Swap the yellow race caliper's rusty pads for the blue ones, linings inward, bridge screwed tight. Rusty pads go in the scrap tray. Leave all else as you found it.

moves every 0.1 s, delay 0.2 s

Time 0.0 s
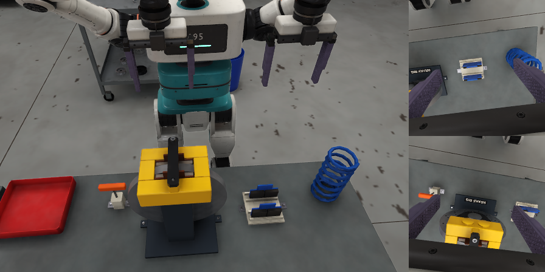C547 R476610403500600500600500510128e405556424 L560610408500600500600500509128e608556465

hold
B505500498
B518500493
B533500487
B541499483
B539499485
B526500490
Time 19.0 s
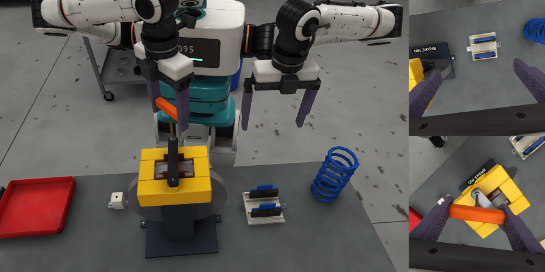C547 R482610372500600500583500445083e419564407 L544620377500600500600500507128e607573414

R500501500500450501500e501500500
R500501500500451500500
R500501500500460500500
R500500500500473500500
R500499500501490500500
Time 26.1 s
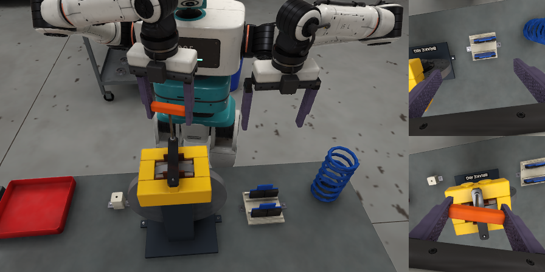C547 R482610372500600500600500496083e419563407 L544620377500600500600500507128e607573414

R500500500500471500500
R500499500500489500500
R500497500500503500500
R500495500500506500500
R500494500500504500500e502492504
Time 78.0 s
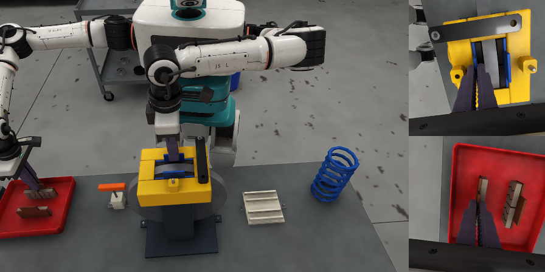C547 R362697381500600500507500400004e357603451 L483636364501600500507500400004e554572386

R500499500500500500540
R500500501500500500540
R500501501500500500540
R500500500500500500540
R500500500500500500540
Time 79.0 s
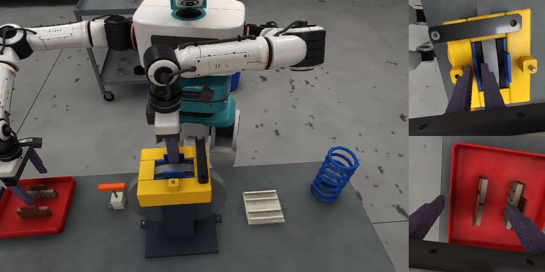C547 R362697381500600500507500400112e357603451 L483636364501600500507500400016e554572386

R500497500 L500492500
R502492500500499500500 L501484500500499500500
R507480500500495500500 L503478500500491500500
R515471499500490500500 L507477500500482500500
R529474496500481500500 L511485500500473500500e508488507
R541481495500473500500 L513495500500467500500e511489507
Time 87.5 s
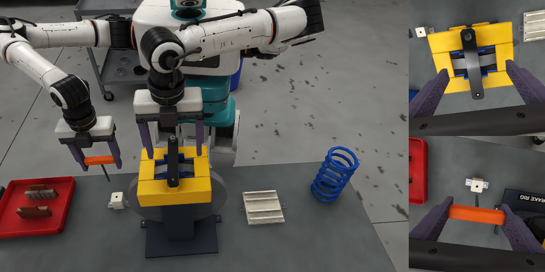C547 R429654373501600500599499511083e374583424 L487621358500600500600500507108e553559394

R501451500500495500500 L551499515e551498513
R502450500500495501500 L551500515e550501515
R505451500501495501500 L551500515e548504517
R509452500500495500500 L552500515e547508519
R517455499500495500500 L552500515e545511521
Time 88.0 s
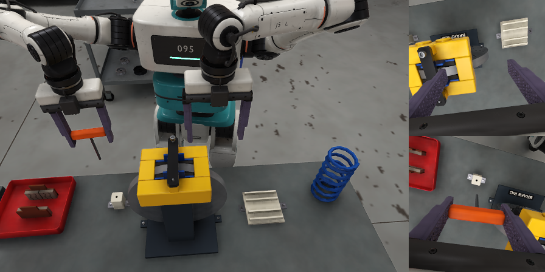C547 R430626373500600500598500520083e378573425 L514619367500600499600500507108e581558402

R524459499500494500500 L551500516e542513522
R533465499500494500500 L549501515e539515523
R540472499500494500500 L544501513e533516522
R545482499500494501500 L533500510e523513516
R548489499500495500500 L520500506e513508510
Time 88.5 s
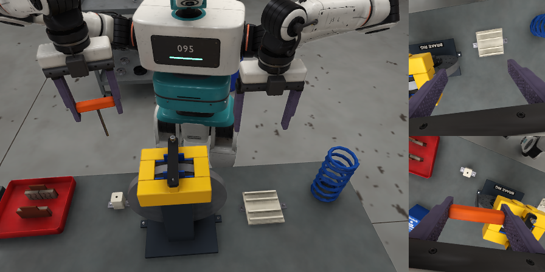C547 R446605373500600500595500531083e393562420 L541619375499600500600501507108e604566415

R549495499500495499500 L509500503
R548499498499495499500e536493489
R546500498499496500500e536494491
R542500499500496500500e534497491
R531500499500497499500e525499494
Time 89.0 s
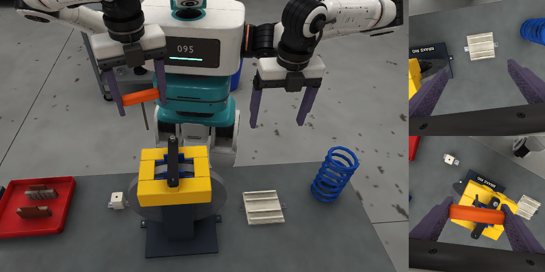C547 R472602372500600500592501539083e414557413 L547619377500600500600500507108e608568418

R519500499
R508500500
hold
hold
hold
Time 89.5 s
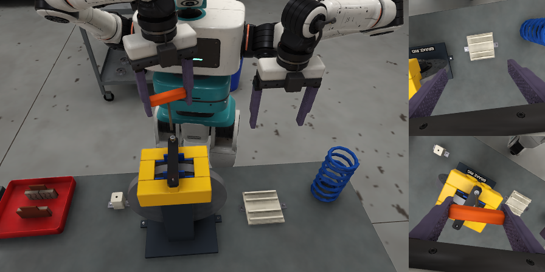C547 R482602372500600500591500542083e422557411 L547619377500600500600500507108e608568418

R500507500
R500513499
R500515499
R500514500500499500500
R500511500
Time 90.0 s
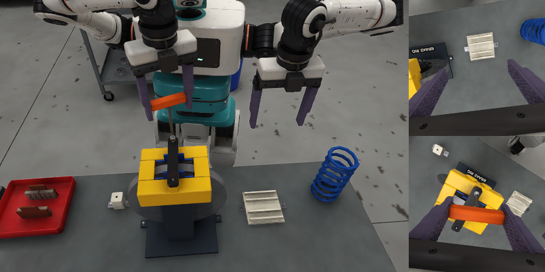C547 R482606372500600500591500542083e420558410 L547619377500600500600500507108e608568418

R500507500
R500504500
hold
hold
R500502500501511500500
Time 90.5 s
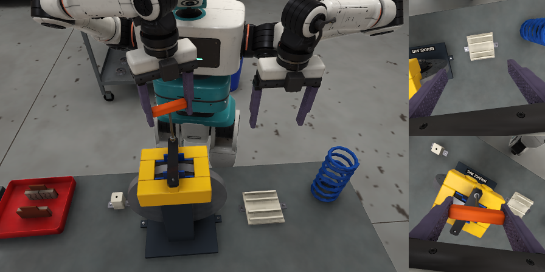C547 R482609372500600500590500543083e419560410 L547619377500600500600500507108e608568418

R500501500500524500500
R500501500500537500500e503490507
R500501500500547500500
R500501500500551500500
R500501499500552500500e505488509
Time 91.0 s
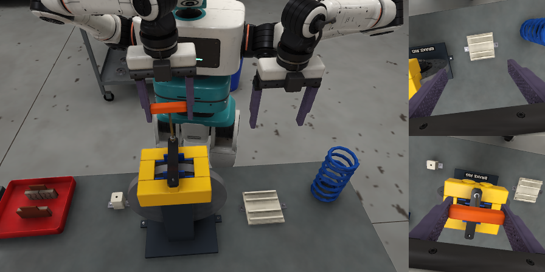C547 R482609372501600500600499490083e420556412 L547619377500600500600500507108e608568418

R500501499500552500500
R500502500500552500500
R500502500500552500500e508488511
R500502499500551500500
R500502500500551501500
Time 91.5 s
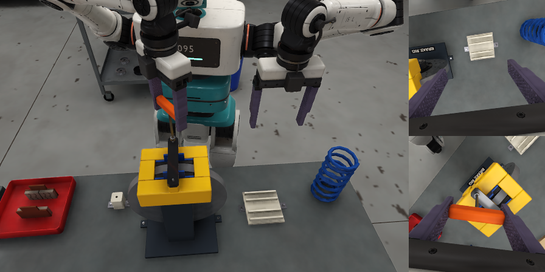C547 R482609372501600500545500411083e423550418 L547619377500600500600500507108e608568418

R500502500500552501500e510488511
R500502500500552500500
R500502500500552500500
R500502500500552500500e513491512
R500502500500551500500e510494508
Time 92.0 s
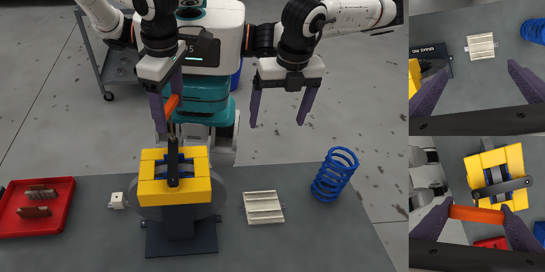C547 R482609372500600500450500414083e427544423 L547619377500600500600500507108e608568418

R500502500500551501500e506497504
R500502500500552500500e503498501
R500502500500552500500e500500500
R500502500500552500500e500501499
R500502500500552500500e501500499
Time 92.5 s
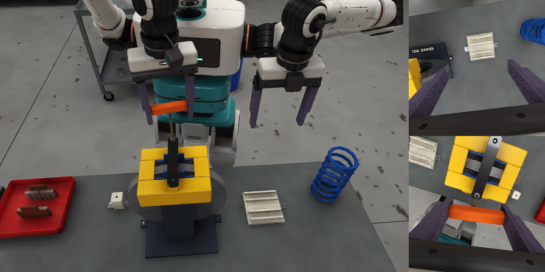C547 R482609372500600500400500496083e430542426 L547619377500600500600500507108e608568418

R500502500500551500500e501500500
R500502500500551500500e500500499
R500502500501552500500e499501498
R500502500501552500500e500500499
R500502500500550500500e500500500
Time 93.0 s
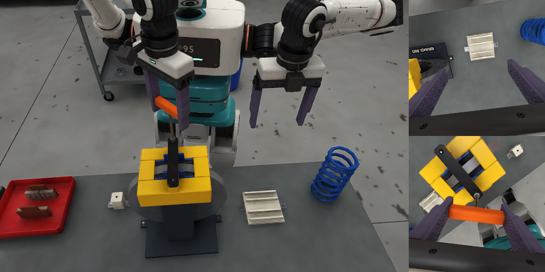C547 R482610372500600500442500582083e430542426 L547619377500600500600500507108e608568418

R500502500500541500500
R500501500500528500500e498502498
R500500500500510500500
R500498500500496500500
R500495500500494500500
